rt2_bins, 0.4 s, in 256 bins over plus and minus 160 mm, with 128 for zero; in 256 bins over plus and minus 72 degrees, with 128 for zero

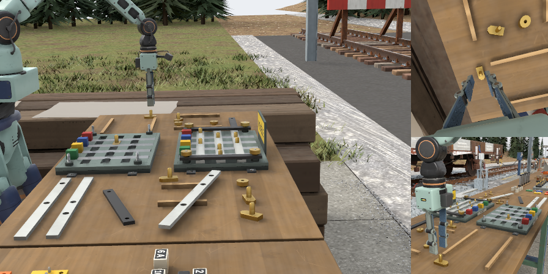R 483 323 73, 0 -1 -100, 1 -100 1, 34. Base. Camera 676 -1828 439, 1 97 -24, 100 -1 -2

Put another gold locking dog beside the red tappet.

0 127 128 119 128 128 128 192 128 128 128
